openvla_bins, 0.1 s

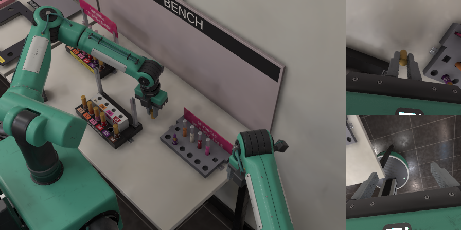R 198 201 1305, 3 62 78, 63 60 -50, 110. L -74 -10 1776, 3 62 78, 85 40 -34, 16. Camera 1434, -3 -62 -78

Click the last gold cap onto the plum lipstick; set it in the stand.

128 128 128 128 128 128 255 136 131 114 128 132 133 0
